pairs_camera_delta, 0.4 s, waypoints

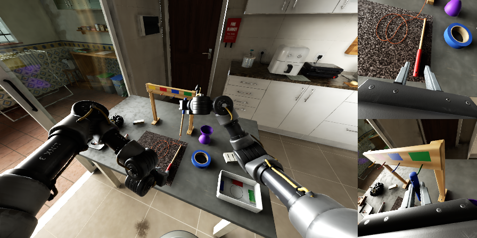R 34 -79 689, -28 -11 95, 96 0 28, 14. L -82 267 609, 26 24 94, 91 27 -32, 37. Base. Camera 662, 0 -76 -65

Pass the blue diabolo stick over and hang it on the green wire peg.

R: position x=+5 y=-6 z=+15 rotation rx=+5.1 ry=+1.3 rz=-1.4 grip=-14 | L: position x=+0 y=+0 z=+0 | base forward=+0 left=+0 turn_left=+0.0
